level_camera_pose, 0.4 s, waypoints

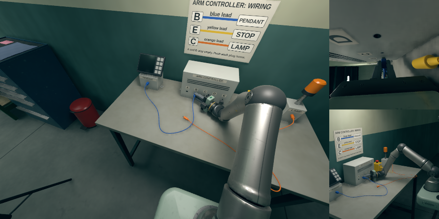R 214 570 652, -62 1 78, 1 100 0, 13. Base. Camera 630, 0 74 68, 100 0 0
R553642413438501578501600500013 B500500500

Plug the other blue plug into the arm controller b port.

R554642414439501579501600500000
